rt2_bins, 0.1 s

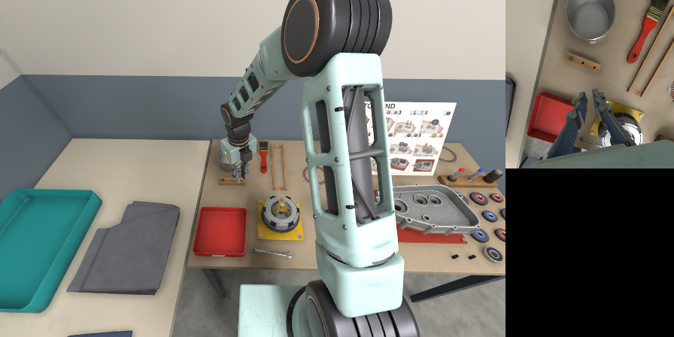R 479 190 121, 1 1 -100, 59 -81 0, 16. Base. Camera -4 136 753, 63 1 -77, 2 -100 0

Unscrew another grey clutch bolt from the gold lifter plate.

0 117 113 133 127 128 136 226 128 128 128
